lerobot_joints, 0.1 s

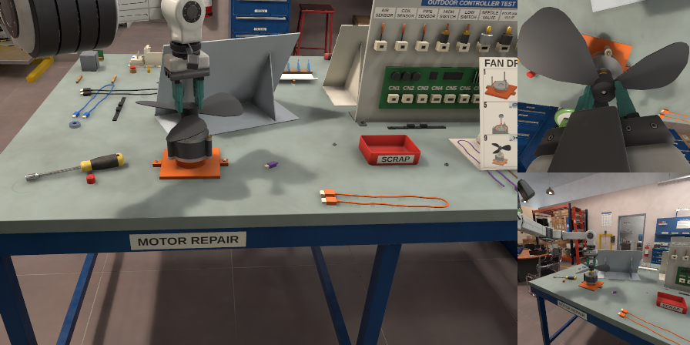R joints -47 77 91 93 -77 -89 -81, 813 -17 1047, 1 -1 -100, 57 -82 1, 40. Torso joints 566. Base. Camera -205 -300 1479, 86 9 -51, 12 -99 4
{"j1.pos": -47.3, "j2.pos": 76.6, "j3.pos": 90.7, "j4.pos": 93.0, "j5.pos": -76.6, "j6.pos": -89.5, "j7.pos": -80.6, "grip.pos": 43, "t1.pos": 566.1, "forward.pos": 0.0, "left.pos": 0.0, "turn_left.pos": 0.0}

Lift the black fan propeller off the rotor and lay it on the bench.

{"j1.pos": -47.1, "j2.pos": 80.1, "j3.pos": 88.2, "j4.pos": 94.1, "j5.pos": -80.4, "j6.pos": -92.0, "j7.pos": -81.5, "grip.pos": 32, "t1.pos": 565.1, "forward.pos": 0.0, "left.pos": 0.0, "turn_left.pos": 0.0}
